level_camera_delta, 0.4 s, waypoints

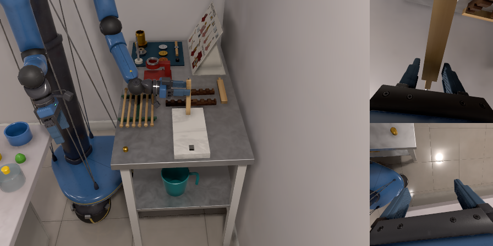R -433 780 814, 25 95 -17, 16 -21 -96, 94. L 18 816 1140, 100 8 6, -6 -1 100, 48. Base. Camera 989, 1 67 74, 100 -1 0

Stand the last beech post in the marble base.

R500500500 L489499499500500500500 B500500500
